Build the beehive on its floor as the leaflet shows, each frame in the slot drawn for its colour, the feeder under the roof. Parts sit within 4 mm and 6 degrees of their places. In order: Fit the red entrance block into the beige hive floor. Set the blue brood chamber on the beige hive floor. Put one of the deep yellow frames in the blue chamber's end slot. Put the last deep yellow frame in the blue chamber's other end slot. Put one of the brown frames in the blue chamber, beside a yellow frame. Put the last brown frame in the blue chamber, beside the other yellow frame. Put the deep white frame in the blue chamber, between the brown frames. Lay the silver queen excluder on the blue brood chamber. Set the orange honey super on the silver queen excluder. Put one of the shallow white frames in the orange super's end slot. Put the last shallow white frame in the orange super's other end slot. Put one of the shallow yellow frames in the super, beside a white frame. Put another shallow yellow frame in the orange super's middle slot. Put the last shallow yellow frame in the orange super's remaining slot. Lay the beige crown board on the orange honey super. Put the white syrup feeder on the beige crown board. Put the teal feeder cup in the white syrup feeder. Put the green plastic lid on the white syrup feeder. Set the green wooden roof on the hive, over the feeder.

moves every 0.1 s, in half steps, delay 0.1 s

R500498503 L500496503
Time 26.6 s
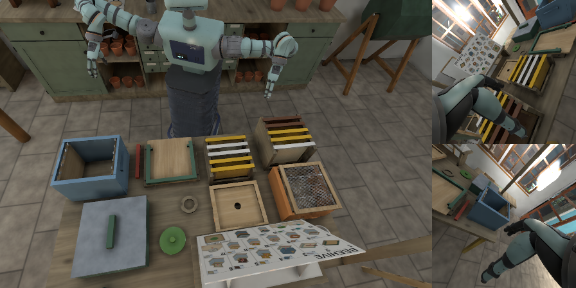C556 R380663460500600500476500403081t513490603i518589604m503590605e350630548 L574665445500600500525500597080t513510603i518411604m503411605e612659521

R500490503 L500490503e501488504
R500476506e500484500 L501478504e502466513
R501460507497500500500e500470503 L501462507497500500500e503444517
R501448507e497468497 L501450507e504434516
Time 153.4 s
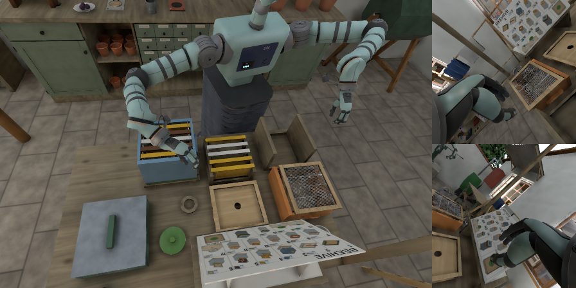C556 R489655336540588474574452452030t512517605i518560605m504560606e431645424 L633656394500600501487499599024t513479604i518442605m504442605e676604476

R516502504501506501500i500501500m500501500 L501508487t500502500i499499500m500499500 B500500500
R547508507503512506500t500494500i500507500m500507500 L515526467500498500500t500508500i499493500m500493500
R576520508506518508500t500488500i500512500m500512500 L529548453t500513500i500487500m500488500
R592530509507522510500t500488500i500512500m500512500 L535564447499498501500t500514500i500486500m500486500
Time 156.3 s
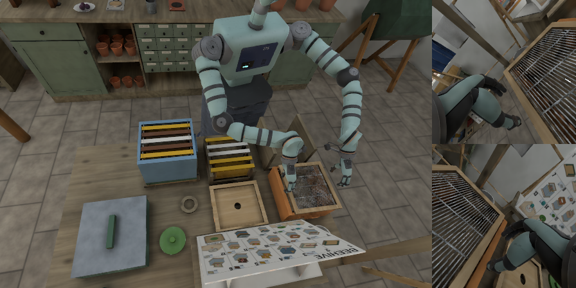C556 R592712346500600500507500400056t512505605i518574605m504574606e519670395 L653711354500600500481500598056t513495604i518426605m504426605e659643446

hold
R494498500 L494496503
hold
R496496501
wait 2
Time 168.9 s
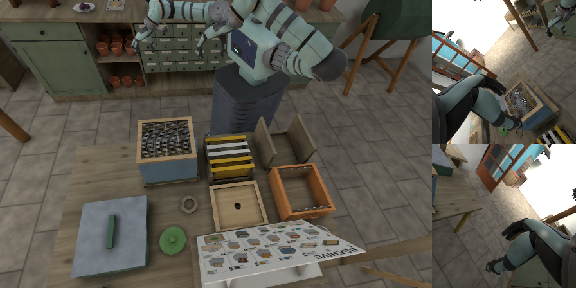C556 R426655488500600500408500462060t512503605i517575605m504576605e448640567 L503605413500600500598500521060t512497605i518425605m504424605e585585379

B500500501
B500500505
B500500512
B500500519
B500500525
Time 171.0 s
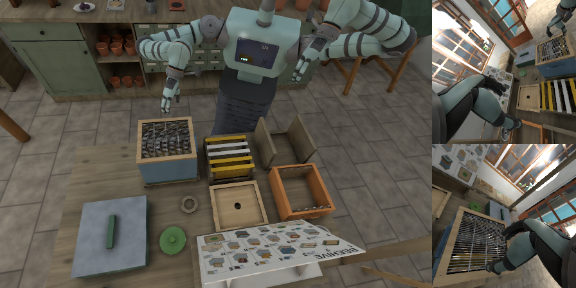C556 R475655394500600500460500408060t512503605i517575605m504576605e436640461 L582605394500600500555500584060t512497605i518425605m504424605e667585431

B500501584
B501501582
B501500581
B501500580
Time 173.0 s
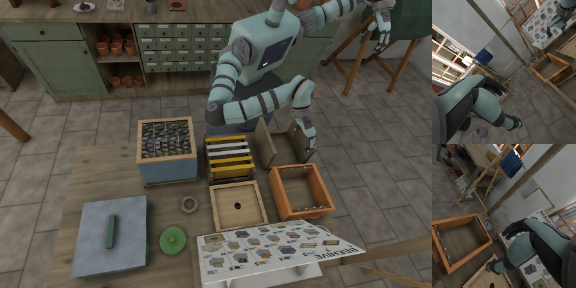C556 R590655362500600500546500411060t512503605i517575605m504576605e510640377 L658605445500600500471500596060t512497605i518425605m504424605e685585530

hold
hold
Re490468499
Re477434500
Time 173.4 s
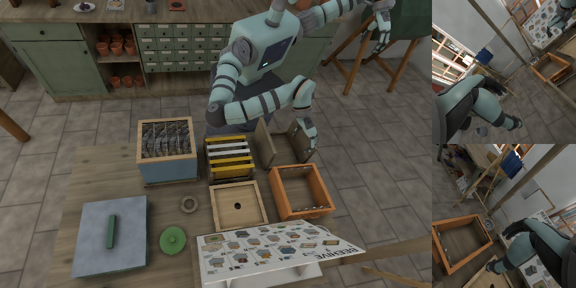C556 R590655362500600500546500411060t512503605i517575605m504576605e509637377 L658605445500600500470500596060t512497605i518425605m504424605e685585530

Re479420504
Re482422507
Re486430509
Re492434509
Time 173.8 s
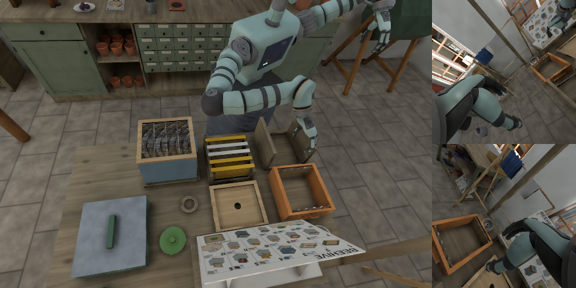C556 R590655362500600500546500411060t512503605i517575605m504576605e504620378 L658605446500600500470500596060t512497605i518425605m504424605e685585530

Re496438513
Re499442513
Re502446513
Re504450513
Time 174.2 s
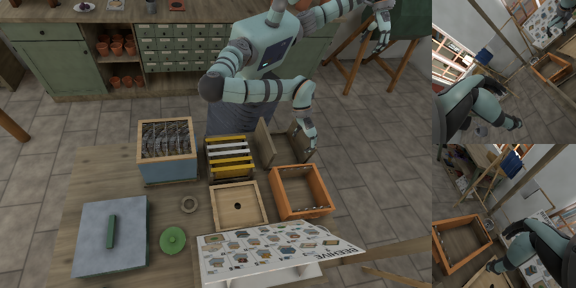C556 R590655362500600500546500411060t512503605i517575605m504576605e504607381 L658605445500600500470500596060t512497605i518425605m504424605e685585530

Re507454513
Re507458513
hold
hold
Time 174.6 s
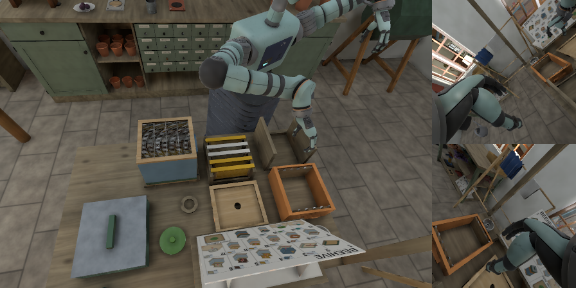C556 R590655362501600500546500411060t512503605i517575605m504576605e505599384 L658605445500600500470500596060t512497605i518425605m504424605e685585530

hold
hold
R508508489500504497500t500503500i500495501m500497501 L489514486500502500500t500497500i500504500m500503500
R521522473503508494500t500508500i500493501m500495501 L477532469t500491500i500505500m500509500
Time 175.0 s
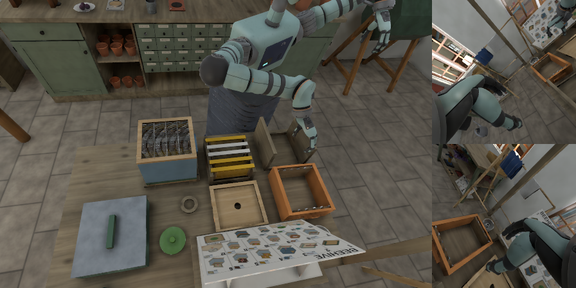C556 R590655362501600500545500411060t512503605i517575605m504576605e505599384 L658605445500600499471500596060t512497605i518425605m504424605e685585530

R529542459504510493500t500510500i500494500m500495500 L471552455500504500500t500490500i500505500m500505500
R532556450503510491500t500504500i500496500m500495500 L465568447t500496500i500505500m500505500
R533564446503512489500t500504500i500496500m500495500 L463578444500504500500t500496500i500505500m500504500
R535566447503512489500i500497500m500498500 L463582444t500499500i500502500m500502500
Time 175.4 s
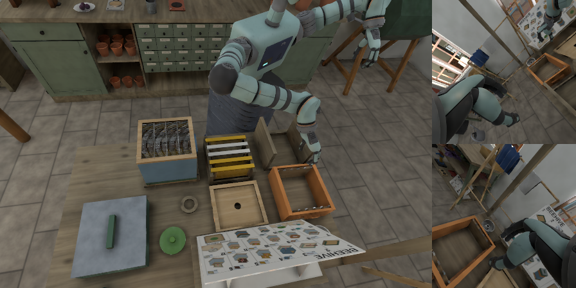C556 R598668350507600503537500407045t513511605i517568606m504569606e514605379 L650621432500600501473499596045t513489605i517432605m504432606e687588516

R535568447503512489500t501516498i500489499m500495499e549540478 L461582445497504500500t501492499i500504500m500503499
R535570447503512489500t500501500i500498500m500498500e552542484 L463582447497504500500t501500500i500501500m500501500
R533570449501512487500i500501500 L463584447497504500500t500494499i500505499m500503499
R535570447500514489500 L463586447499504501500t500502500i501500500m499500500
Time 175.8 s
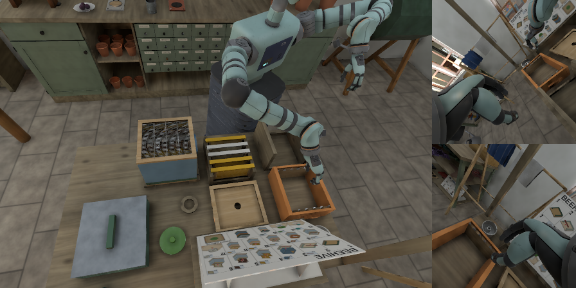C556 R606684338515599506528501404035t513516604i517563605m504566605e524614375 L642640420500600500476500597038t513485604i517435605m504434605e686594499

R536572449500514489500 L463584444500504500500
R535572450500512489500 L464584442499504499500
R533570452500512489500 L464584445497504500500i500499500
R531566454500512489500 L463584447497504500500
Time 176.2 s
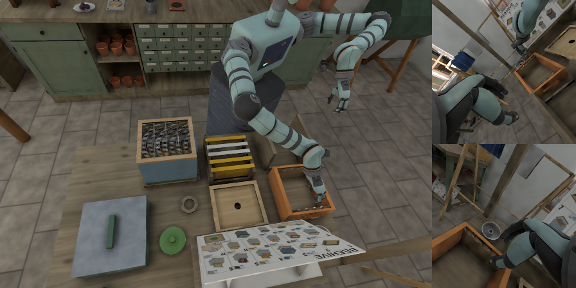C556 R615700327523597506519501402040t512513605i517565605m504566606e536628374 L634659407500600501479499598040t513486604i518434605m503434605e682605482

R526560461498510490500 L463584447497504500500
R521552470499508493500 L464584445497504500500
R513540484499506496500 L464584445499504501500
R506530494 L464584445497504500500
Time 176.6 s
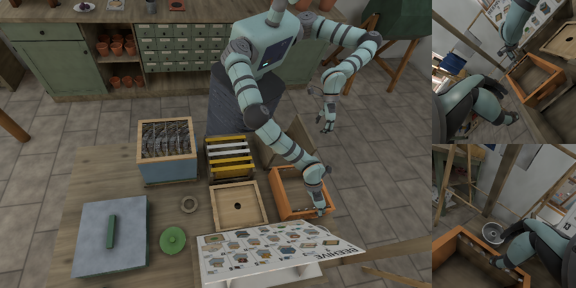C556 R619711320528596505514501401040t512513605i517565605m504566606e544637376 L627676396500600501482499598040t513487604i518434605m503434605e677615471

R503516500 L464584445497504500500
R500504503499500499500 L464582445497504500500
L467582445497504500500
L468582449
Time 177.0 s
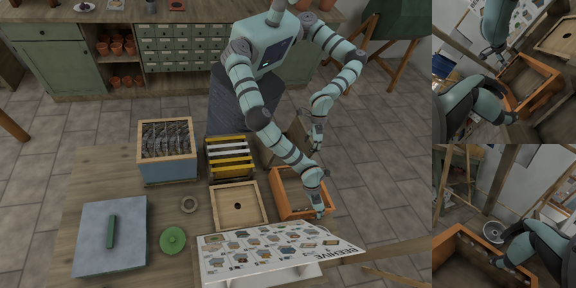C556 R620715319529596504513500401040t512513605i517565605m504566606e547641377 L618697381500600501485499599040t513487604i518434605m503434605e663634459

L473574456497502500500
L478562465
L487548479496502499500e459532488
L494538492
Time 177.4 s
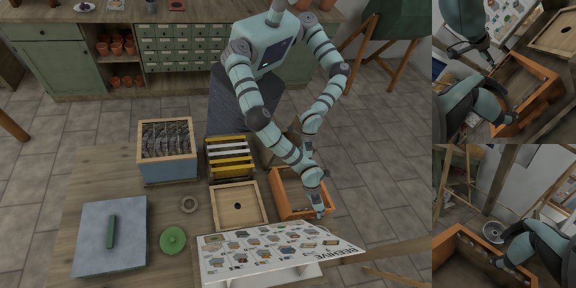C556 R620715319529595504513500401040t512513605i517565605m504566606e547641377 L613712373500600501487499599040t513487604i518434605m503434605e651644454

L499518499
hold
L503498503500500500500
hold
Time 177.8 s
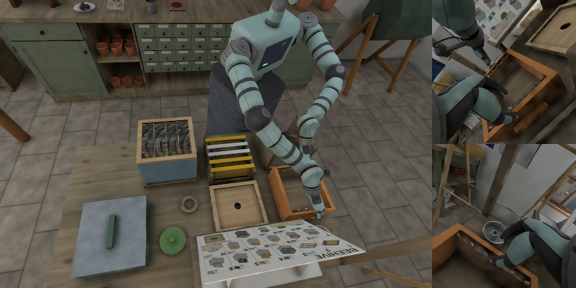C556 R620715319529596504513500401040t512513605i517565605m504566606e547641377 L613715372500600500487500599040t513487604i518434605m503434605e650646454

L500496503
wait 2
R500494506 L501496504
R501494507 L503496506
R501494507
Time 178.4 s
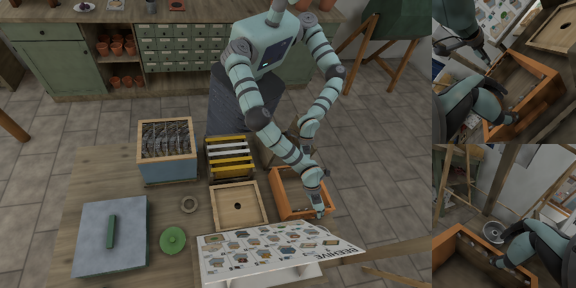C556 R620715319529596504513500401040t512513605i517565605m504566606e547641377 L613715373500600500487500599040t513487604i518434605m503434605e650646454

hold
hold
R499516504 L500516503
R497538503e523526511 L500538503
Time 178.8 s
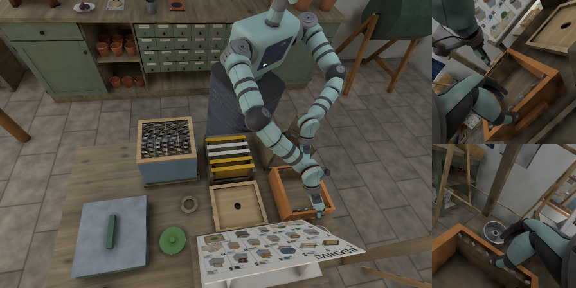C556 R620716319529595504513500401040t512513605i517565605m504566606e547642377 L613716373500600500487500599040t513487604i518434605m503434605e650647455

R499546501 L500546503
R500544503 L501544504
R499536504 L501534504
R497524506 L501524504
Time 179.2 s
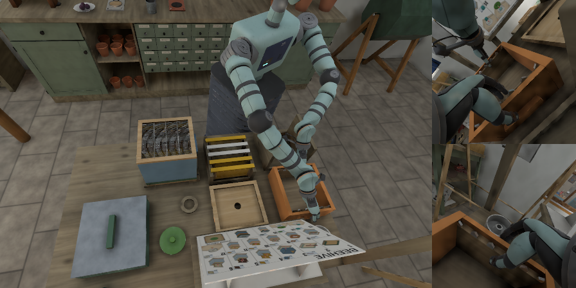C556 R620727319529595504513501401040t512513605i517565605m504566606e552649380 L614726373500600500487500599040t513487604i518434605m503434605e646653455

R497510506 L499512504
R500500506
hold
hold
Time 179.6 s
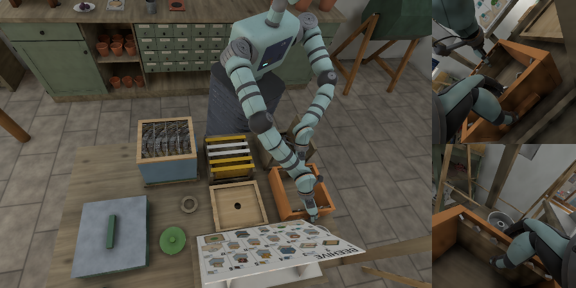C556 R620729319529595504513500401040t512513605i517565605m504566606e553651381 L613729373500600500487500599040t513487604i518434605m503434605e645655455

Rt500503500i500497500m500497500 Lt500497500i500503500m500502500
Rt500509500i500491500m500491500 L500496503t500492500i500508500m500508500
Rt500512500i500488500m500487500 Lt500488500i500512500m500512500
Rt500512500i500488500m500487500 Lt500489500i500512500m500512500
Rt501504499i500497499m500498499
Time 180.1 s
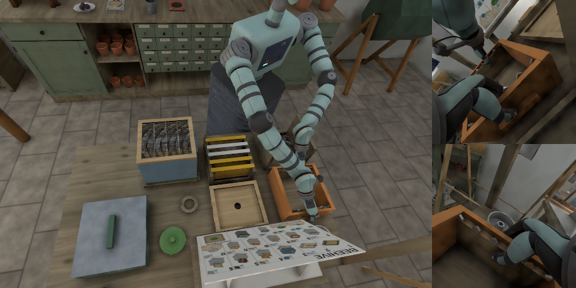C556 R620729319529595504513500401020t512522605i517555606m504554606e553651381 L613728373500600500487500599020t513477604i518444605m503444605e645655455

Rt502518494i500490496m500496497 Lt500493498i499505498m501502499
Rt504532485i499481492m500491495 Lt502478491i499514494m501506496
Rt505538479i499477489m500488494 Lt504466482i499523489m501511494
R499490504t505537480 L500494503t505465481i499524489m500513494
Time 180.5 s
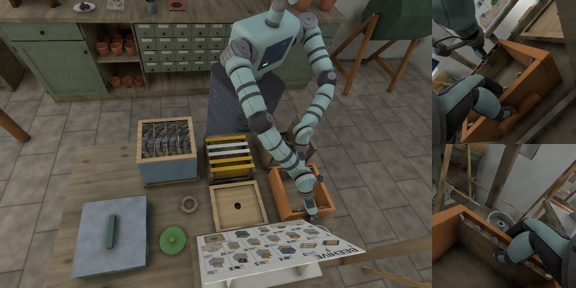C556 R620729319529596504513500401016t512525604i517553605m503554604e553651381 L613729373500600500487500599016t513474604i516445605m504445605e645655455

R497476503t505537479i500475488m501487494 L500478503t505465481i500527488m500515494
R496458504500502500500t505537480 L501458504500502500500
R487436507500508500500 L503438508500508500500e528462497
R477418509499512499500 L504422510500512500500e535450498
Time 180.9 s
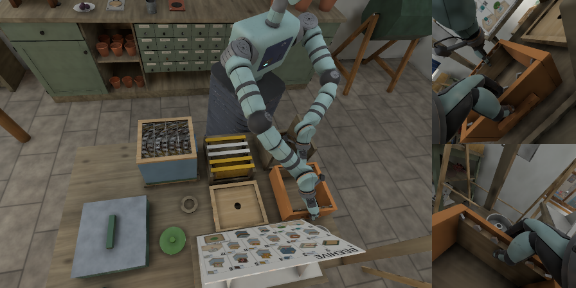C556 R619722319530595503510500401016t513525604i517553605m504553604e548645378 L614721373500600500490500599015t513474604i517446605m502445605e649650455

R472404509499516501500 L504408510500518500500e538444501
R468396507500520500500t505536481i499476489m500488495 L506398508500520500500e538440504
R466392509500522500500 L509392508500522500500t505466481i499525488m501513494e534438505
R465392510501524501500t504535481i499477489 L507392507501524501500t505467482e530442507
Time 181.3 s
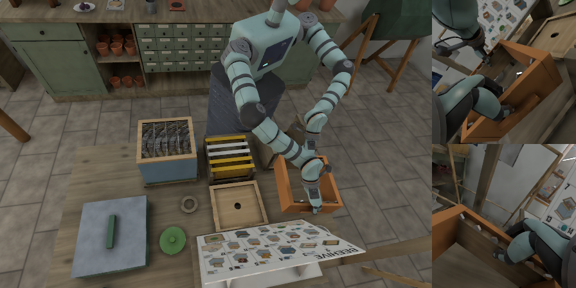C556 R612701320530595498496499400016t513525604i519553605m504553604e537630374 L615701374501600500505500600015t513474604i518446605m502445605e658637456

R463390512501524501500t504534482i498478490 L509394506501524501500i499524489e524444510
R463392512500522500500t503533483 L509396506500522500500t504468483e517450505
R466392512500522500500m500489495 L507394504500522500500e513454507
R465396513501524501500t503533484i498479491 L506398503500522500500e507464504
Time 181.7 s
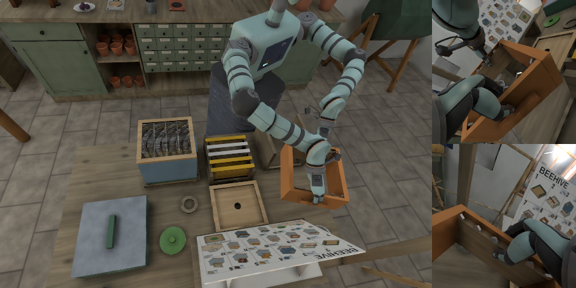C556 R605679322530595493478500402016t513525604i518553605m503553605e529617374 L617679374501600500522500597015t513474604i518446605m502445605e663625458

R468402513501522501500 L507406501499522501500e504466504
R472416514501518501500 L507420501500520500500
R476434513499516501500t502532485i491481491m501490496 L506436503500516500500
R482452510499512501500t501531485m501491496 L504454501500512500500
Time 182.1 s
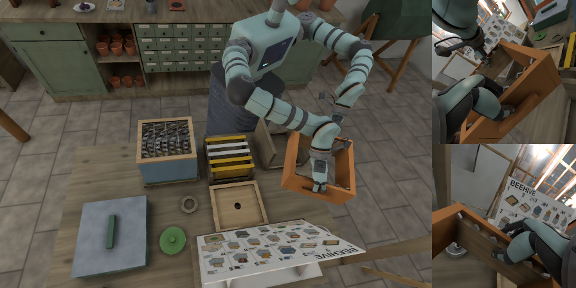C556 R598662323528595489463500407016t515524604i526551605m503553604e525607376 L618662374500600500537500593015t513474604i518446605m502446605e664618460

R490470507t501530486 L504474501500506500500
R497484506
hold
hold
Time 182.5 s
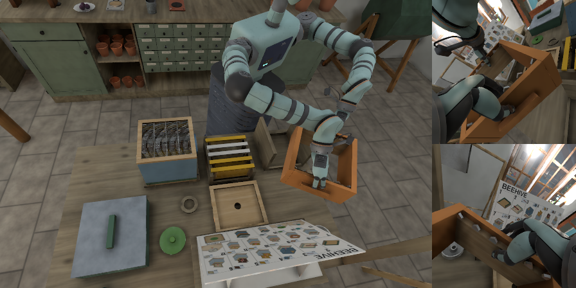C556 R597659324527595488461500408016t514524604i525552605m503553604e524606377 L619659373500600500539500592016t513474604i518446605m502446605e663617459

Rt502531486i492480491
hold
hold
L499494507
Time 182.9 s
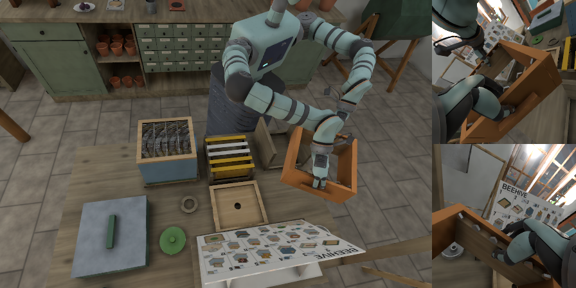C556 R597659324527595488461500408016t514524604i524552605m503553604e524606377 L619659373500600500539500592016t513474604i518446605m502446605e663617459

Ri492479490
hold
L501496504
hold
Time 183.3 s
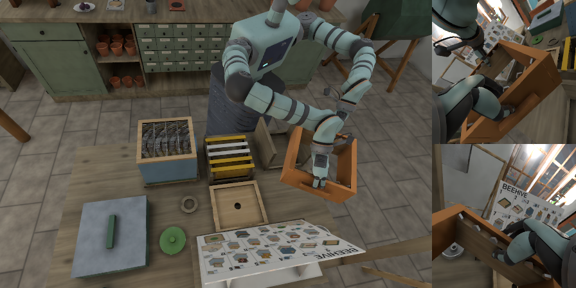C556 R597659324527595488461500408016t514524604i522552605m503553604e524606377 L618659373500600500539500592016t513474604i518446605m502446605e664617460

B500500497
Rt504531486 B499500487
B497501473
B495502459
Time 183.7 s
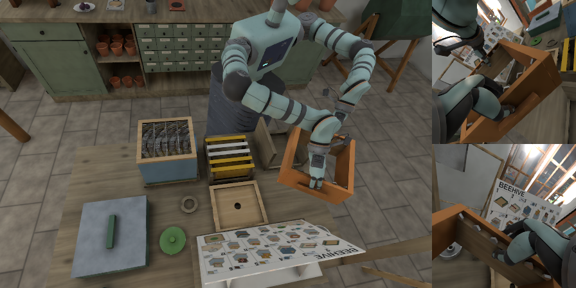C556 R592660323527596488459500409016t514524604i522552605m503553604e522606378 L615660372500600500542500591016t513474604i518446605m502446605e663617458

B494502447
B494502438
B493502432
Ri494478489m501491496 B493503429
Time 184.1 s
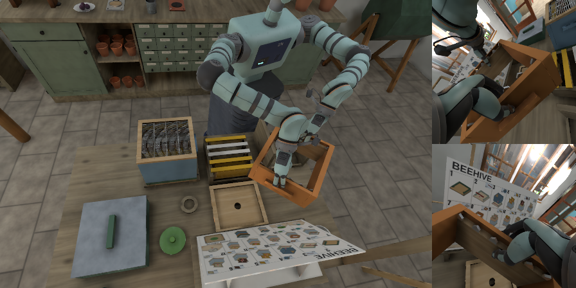C556 R556659325524595482441500419016t514524604i522552605m503553604e496606393 L588659368500600500559500581016t513474604i518446605m502446605e651617442

B493503430
B493502433
Rt505532485i496478490 B494502441
B495502451
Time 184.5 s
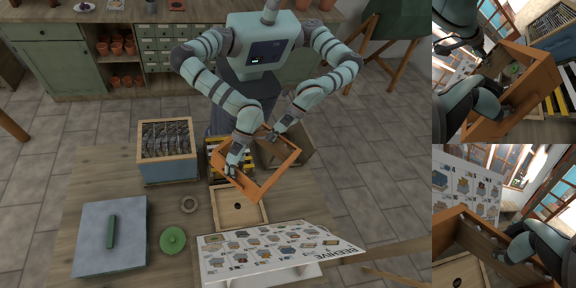C556 R520659333520595478426500432016t513524604i520552605m504553604e476606412 L560659369500600500574500567016t513474604i518446605m502445605e637617429

B496501463
R503494503t506533484i498479490 B498501477
B499500490
B501500490
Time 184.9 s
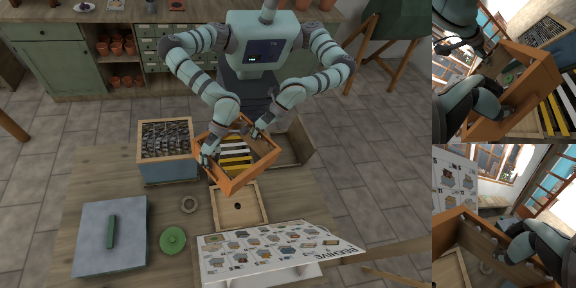C556 R507659338518595476421500438016t513524604i521552605m504553604e469606420 L550659371500600500579500561016t513474604i518446605m502445605e631617424

Rt506532485i496478489m500491497 B502501479
B503501464
B505501452
Ri499480491 B506501442
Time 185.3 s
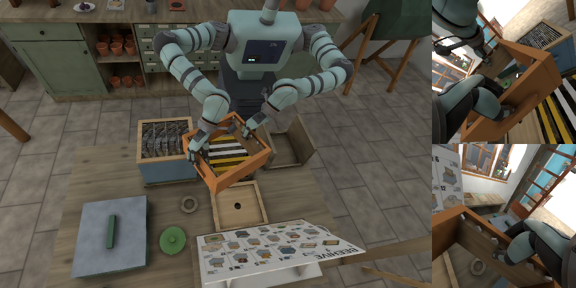C556 R490659344516595475415500447016t512524604i517552605m504552605e461606429 L537659372500600500585500553016t513474604i518446605m502445605e623617417

Ri500482492m500492496 B506501434
B507502429
Ri502483493m500491496 B507502429
Ri499480491 B507501432
